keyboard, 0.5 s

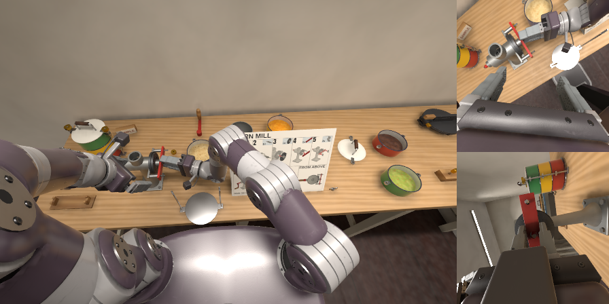R -257 690 425, -97 0 24, 0 100 -1, 25. L -275 519 275, 10 90 42, 76 20 -61, 94. Base. Head -3 56. Camera 860, 0 83 56, 100 0 0

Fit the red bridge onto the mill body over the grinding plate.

R> z19
